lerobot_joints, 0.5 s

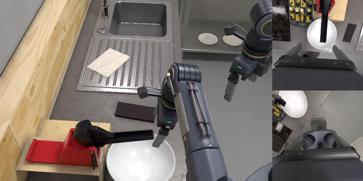R joints -69 22 -23 59 -6 115 45, 309 5 1389, 0 0 -100, 0 -100 0, 110. L joints 32 15 67 89 -44 94 79, 426 214 1259, 18 17 -97, 70 -71 0, 110. Torso joints 595. Camera 74 616 1970, 52 -46 -72, -66 -75 1
{"right_j1.pos": -69.1, "right_j2.pos": 22.5, "right_j3.pos": -23.2, "right_j4.pos": 58.9, "right_j5.pos": -5.5, "right_j6.pos": 114.8, "right_j7.pos": 44.7, "right_grip.pos": 100, "left_j1.pos": 31.8, "left_j2.pos": 14.9, "left_j3.pos": 67.3, "left_j4.pos": 89.0, "left_j5.pos": -44.0, "left_j6.pos": 94.3, "left_j7.pos": 79.0, "left_grip.pos": 100, "t1.pos": 595.2}

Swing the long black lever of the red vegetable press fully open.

{"right_j1.pos": -69.1, "right_j2.pos": 22.5, "right_j3.pos": -23.2, "right_j4.pos": 58.9, "right_j5.pos": -5.5, "right_j6.pos": 114.8, "right_j7.pos": 44.6, "right_grip.pos": 100, "left_j1.pos": 31.7, "left_j2.pos": 14.3, "left_j3.pos": 67.5, "left_j4.pos": 80.4, "left_j5.pos": -39.3, "left_j6.pos": 102.7, "left_j7.pos": 74.3, "left_grip.pos": 100, "t1.pos": 595.2}
